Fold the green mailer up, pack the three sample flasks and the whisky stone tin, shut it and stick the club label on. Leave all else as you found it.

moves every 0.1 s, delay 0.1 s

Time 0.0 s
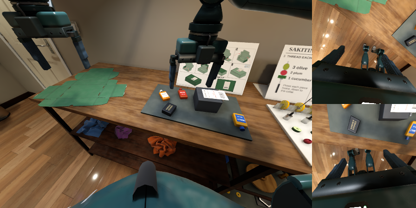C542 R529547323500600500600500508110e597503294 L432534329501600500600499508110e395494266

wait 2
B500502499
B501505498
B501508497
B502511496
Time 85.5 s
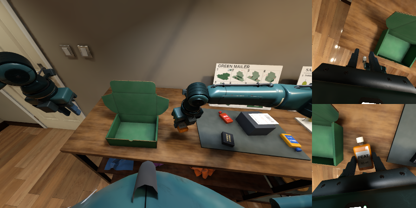C542 R528605327495598520597500526045e604543301 L416580323498597526600500509030e370538252

R447500499500507500500e449502526
R447501502500507500500e445500522
R447501506500507501500e445500517
R449502509500506501500 Le500501500
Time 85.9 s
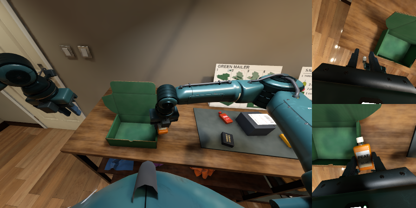C542 R505605326497598520599500515045e581544313 L416580323498597526600500509030e370538252

R449501511500506500500
R449502512501507500500
R449504512501507501500
R449503512500506501500
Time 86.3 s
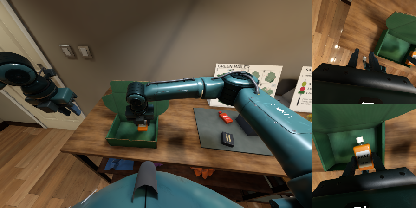C542 R482606330500598520600499505045e557545316 L416580323498597526600500509030e370538252

R451502512500506501500
R456502510501505501500
R472501507501503500500
R488500504
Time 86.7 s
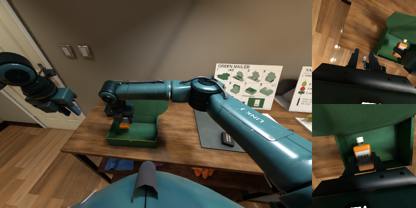C542 R461607335501598520600500496045e535547312 L417580323498597526600500509030e370538252

hold
R500500501500500501500
hold
hold
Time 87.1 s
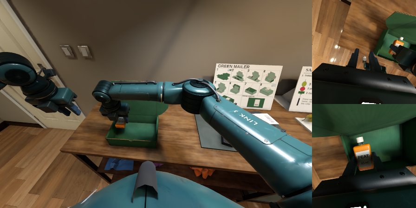C542 R458607336501598521600500495045e531548311 L416580323498597526600500509030e370538252

R499516502
R497532504
R497537503
R497535503e493516494
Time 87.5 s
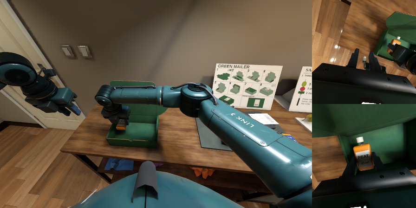C542 R457614337501598521600500495045e529552310 L416580323498597526600500509030e370538252

R498534501e492514494
R500530500
R500522500
R500513500500500500510
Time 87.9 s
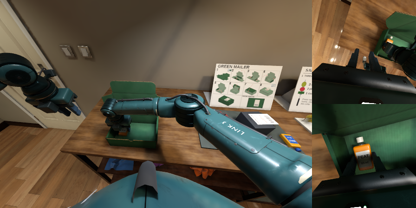C542 R456630337501598521600500495045e527559307 L416580323498597526600500509030e370538252

R500506500500500500507
hold
hold
R500497500
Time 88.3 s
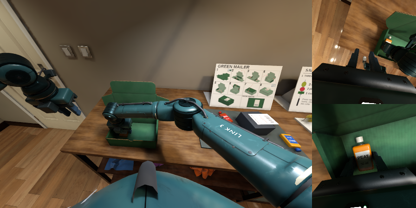C542 R456633337501598521600500495052e526561306 L416580323498597526600500509030e370538252

R500484500
R500470499
R500459496
R501454494500500500516e507474508
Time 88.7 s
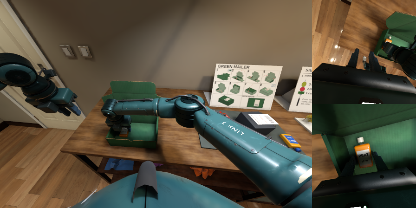C542 R456627337501598521600500495052e527558308 L416580323498597526600500509030e370538252

R509456492e513473510
R520463490499499500500
R535478490499498499500
R546492490499498499500
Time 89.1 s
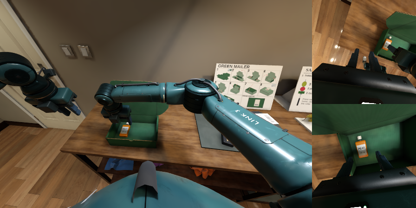C542 R461607334501598521600500495068e535547312 L416579323498597526600500509030e370538252

R551499490499498500500
R551499489498497500500
R551500489498497499500e550495501
R551500490499497499500
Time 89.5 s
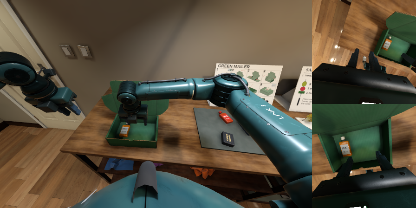C542 R481605329500598520600500499068e556546316 L416579323498597526600499509030e370538252

R551500492499497500500
R552500494498498500500
R552501498498498499500
R552501501498497499500e550497481
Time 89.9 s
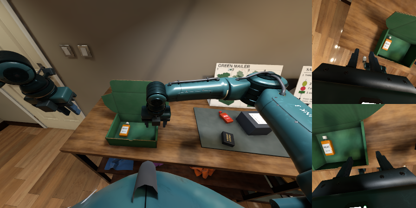C542 R504603326499598518600501503068e579544313 L416579323498597526600499509030e370537252

R552501505498497499500e548494478
R551501508499497499500
R550501512499497499500
R549500515499497500500
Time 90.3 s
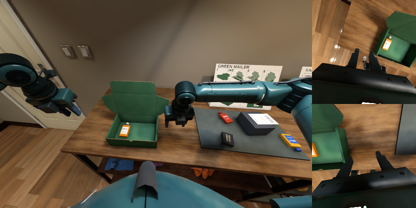C542 R526605328499599516600500508068e600543304 L416580323498597526600500509030e370538252

R548501517499498500500
R547500520499498499500
R547500521499497499500
R547501521499497500500
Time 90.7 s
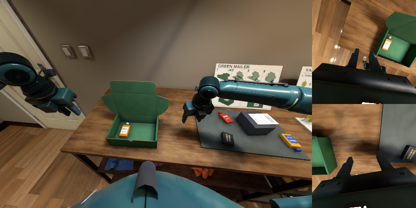C542 R547605335498599515599500512068e615543292 L416580323498597526600500509030e370538252

R547501521499498500500e515496482
R547501521499498500500
R546500521499497499500
R546501520499497499500
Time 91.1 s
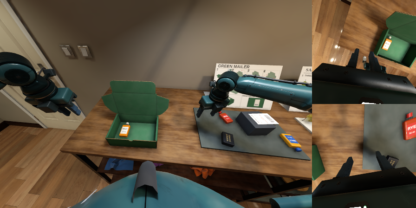C542 R568605345497599513599500516068e622542284 L416580323498597526600500509030e370538252

R547501520500497500500
R547501520500498500500
R546501521499498500500
R546500521499497499500e498498503
